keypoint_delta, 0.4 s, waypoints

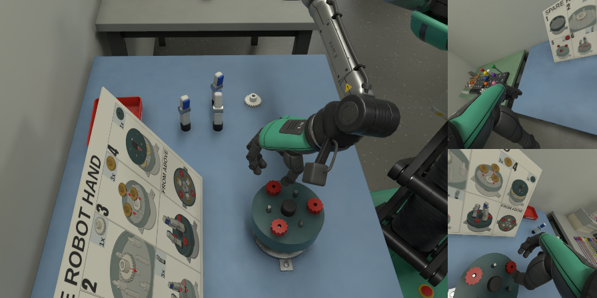R 97 552 389, 1 100 1, -82 0 57, 35, tips 15 23 124, 23 73 125, 6 73 125, -10 40 66, -21 39 59. L 342 445 75, 0 100 0, 75 0 66, 96, tips 15 12 123, 21 -106 124, 4 -106 125, -12 -107 122, -28 -104 102. Base. Camera 686, 2 78 62, 100 -2 0

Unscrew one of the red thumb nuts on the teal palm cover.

R505503491495499500504500497t500501500i500498500m500498500r500500501l500500500 L500500501500499500500499500 B500500500
